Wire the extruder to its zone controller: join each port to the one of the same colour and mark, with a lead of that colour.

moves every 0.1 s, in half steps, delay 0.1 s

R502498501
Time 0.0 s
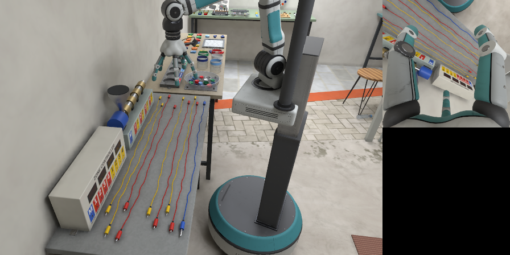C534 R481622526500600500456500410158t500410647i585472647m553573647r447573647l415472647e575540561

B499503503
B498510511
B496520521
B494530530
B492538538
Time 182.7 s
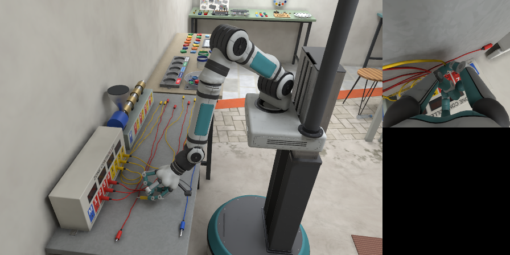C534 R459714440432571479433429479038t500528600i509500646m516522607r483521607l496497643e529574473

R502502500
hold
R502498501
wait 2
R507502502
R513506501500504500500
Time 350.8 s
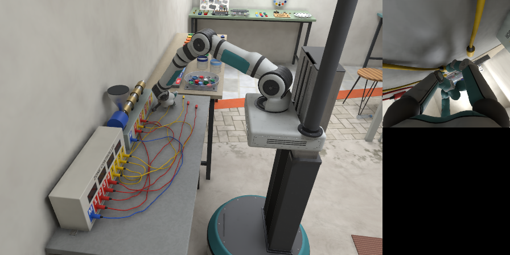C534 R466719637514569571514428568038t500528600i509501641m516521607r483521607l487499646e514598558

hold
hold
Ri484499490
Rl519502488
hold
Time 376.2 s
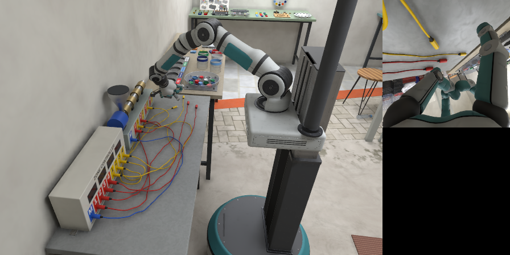C534 R476703628535579551546438564038t500528600i589471645m515520606r483521607l480493647e520585556

R543514498507460496500
R545516497508456498500
R543520500508456498500
R541526500508460498500
R526534498506472499500
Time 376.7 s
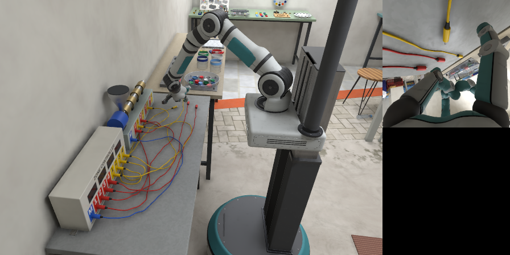C534 R487708629514574566517433572038t500528600i589471645m515520606r483521607l480493647e526577556

R514536497502488500500
R512526499500496500500
R518508500
R525500500
R529498499
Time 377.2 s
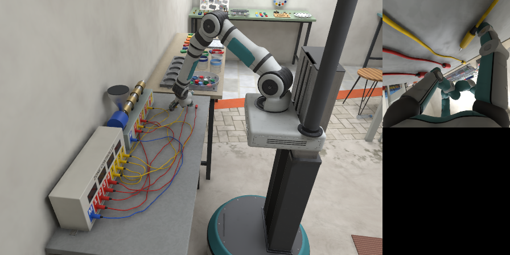C534 R492715628508573568509432572038t500528600i589471645m515520606r483521607l480493647e526579558

R528498497
R528498497
R531498499
R531498499
R530498497
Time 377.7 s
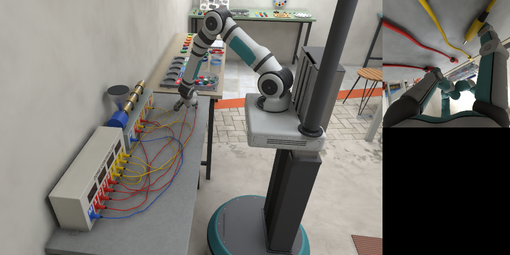C534 R499715628508573568510432572038t500528600i589471645m515520606r483521607l480493647e529576560

R528498497
R520490499
R510482500500502500500
R489474499500512500500
R472472497498524500500
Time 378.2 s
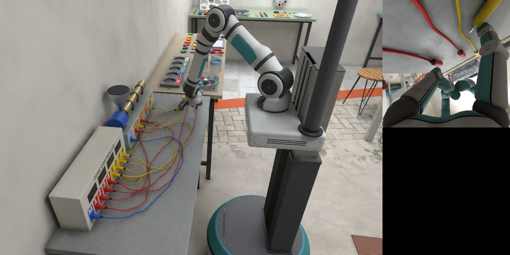C534 R504712628509573568511432572038t500528600i589471645m515520606r483521607l481494647e531573559

R459474494496534501500
R452478491494540501500
R452480491494544501500
R452482491495546503500
R452484491493544504500
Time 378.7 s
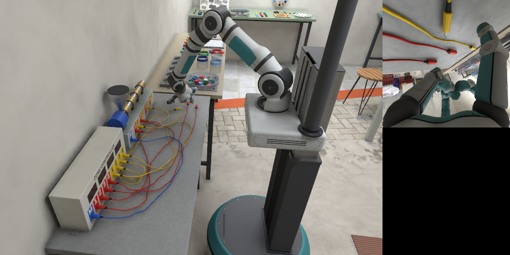C534 R492706626531576557537435566038t500528600i589471645m515520606r483521607l481494647e524578556

R455484493493542504500
R459486494495540505500
R466488494497534505500
R476492496499522502500
R487494497498514500500
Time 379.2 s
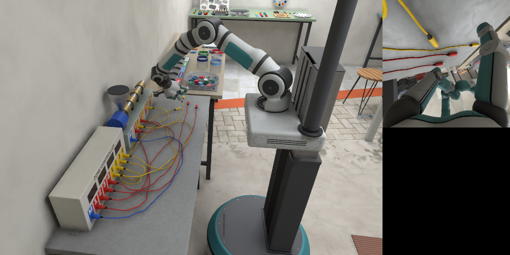C534 R482703624545580541560439553038t500528600i589471645m515520606r483521607l481494647e519586557

R495496497
hold
hold
hold
hold
Ri493502502
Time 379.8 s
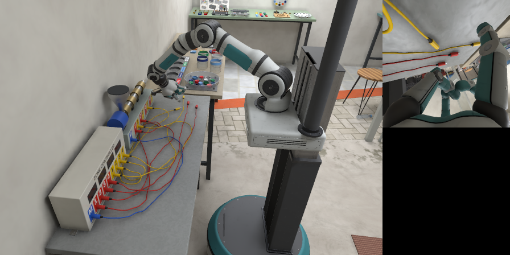C534 R480702623547580537563440549038t500528600i589471645m515520606r483521607l481494647e518589557

Ri478507507
Ri477508507
Ri476508505
Ri476508502
Ri476508501
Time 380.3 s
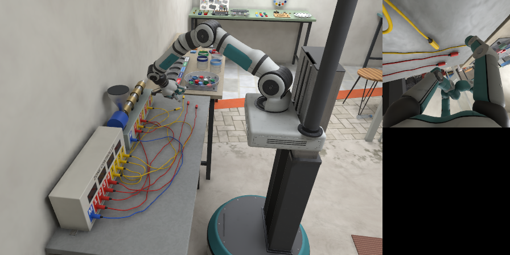C534 R480702623547580537563440549038t500528600i564479652m515520606r483521607l481494647e518589557

Ri476508499
Ri477507497
Ri478507495
Ri481506495
Ri487504497
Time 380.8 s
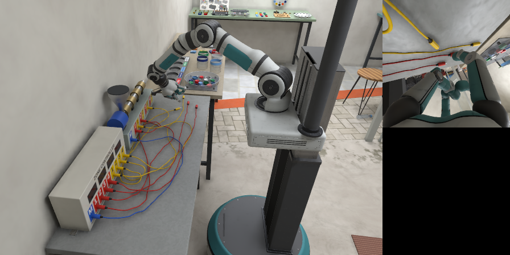C534 R480702623547580537563440549038t500528600i527491648m515520606r483521607l481494647e518589557

hold
Ri510497499
Ri512496500
Ri523493506
Ri523493504
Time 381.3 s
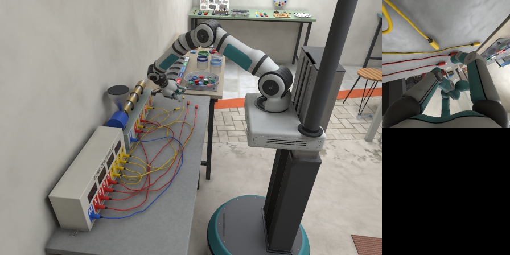C534 R480702623547580537563440549038t500528600i533489648m515520606r483521607l481494647e518589557

Ri523493503
Ri524492500
Ri524492499
Ri524492497
Ri523492495
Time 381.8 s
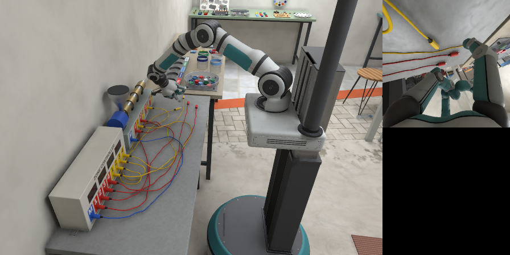C534 R480702623547580537563440549038t500528600i569478651m515520606r483521607l481494647e518589557

Ri519494495
Ri514495495
hold
hold
R506500501502494500500
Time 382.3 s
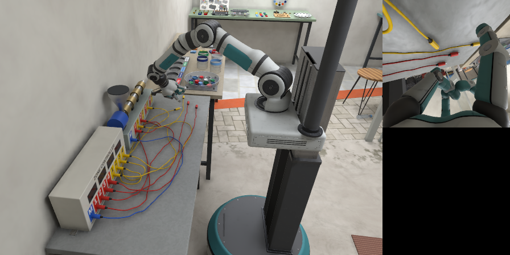C534 R480702623547580537563440549038t500528600i589471645m515520606r483521607l481494647e518589557

R510500500502486500500
R518502498501474498500
R527506500503464497500
R531510501505460497500
R531508501505458497500
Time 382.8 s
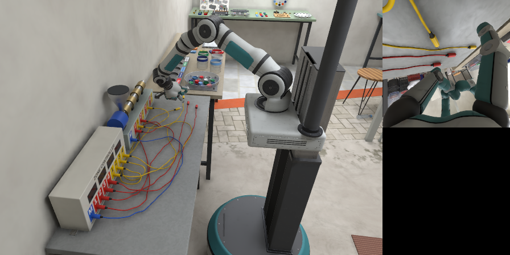C534 R485704624537578551546437562038t500528600i589471644m515520606r483521607l481494647e521582555

R531510501505456497500
R533512500506456499500
R533514500506456499500
R531518499506458499500
R523528501506468499500
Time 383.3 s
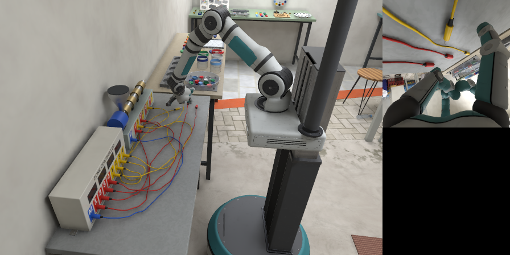C534 R492708624514574566516433572038t500528600i589471644m515520606r483521607l481494647e527574554

R516536500504480499500
R514528499
R514514499500498500500
R520504497
R526500498
